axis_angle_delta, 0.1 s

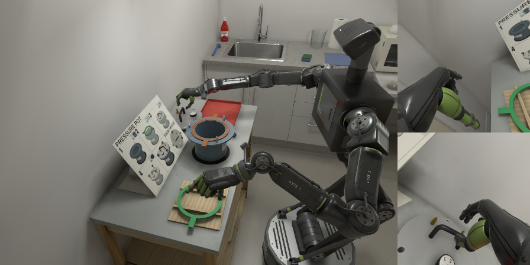R 747 -387 112, 43 -7 -90, 88 -18 43, 36, tips 15 22 124, 23 72 126, 6 72 126, -10 40 66, -22 39 60. L 590 383 223, 44 7 -90, -89 -14 -44, 72, tips 15 12 123, 16 -105 124, 6 -43 75, -10 -40 68, -22 -39 62. Base. Camera 542 983 910, 7 -81 -59, -100 -5 -5

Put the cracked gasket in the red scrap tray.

right position: 0.0 0.0 0.0; gripper: 3.8; thumb: 0.0 -0.4 0.1; index: 0.0 0.6 0.1; middle: 0.0 -0.5 -0.3; ring: 0.0 0.0 -0.1; little: 0.0 0.0 -0.1
left position: 0.0 0.0 0.0; gripper: 7.1; thumb: 0.0 0.0 0.0; index: 0.0 0.0 0.0; middle: 0.0 0.0 0.0; ring: 0.0 -0.1 -0.2; little: 0.1 0.0 -0.2
base: 0.0 0.0 0.0
